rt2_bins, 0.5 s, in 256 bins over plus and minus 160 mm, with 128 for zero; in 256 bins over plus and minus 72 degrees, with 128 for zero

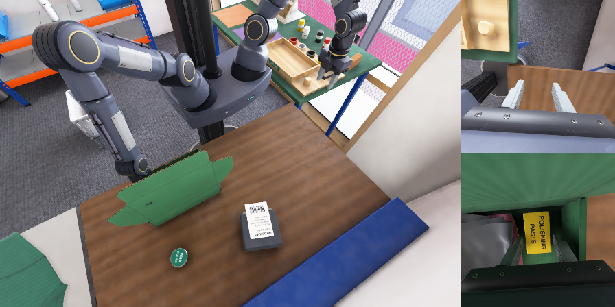R 315 -492 40, 21 -2 -98, -13 -99 0, 54. L 366 290 203, 0 0 -100, 99 -13 0, 50. Base. Camera 686 -413 784, -43 29 -86, 61 79 -4

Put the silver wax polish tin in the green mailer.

0 119 130 189 128 128 128 129 128 128 128 128 128 128 138 128 128 128
